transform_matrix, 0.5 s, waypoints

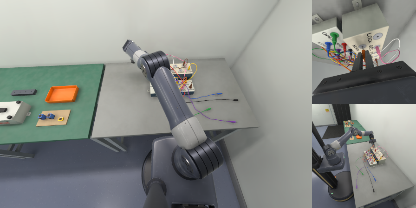R 653 180 131, 8 -66 -75, 99 13 0, 11. Base. Camera 8 157 739, 49 1 -87, 3 -100 0
matrix: -0.097 0.992 0.084 0.653 0.741 0.128 -0.659 0.180 -0.664 -0.001 -0.748 0.131; gripper: 0.011
base: 0.000 0.000 0.000

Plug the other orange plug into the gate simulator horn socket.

matrix: -0.096 0.992 0.086 0.653 0.742 0.129 -0.658 0.180 -0.663 0.000 -0.748 0.124; gripper: 0.000
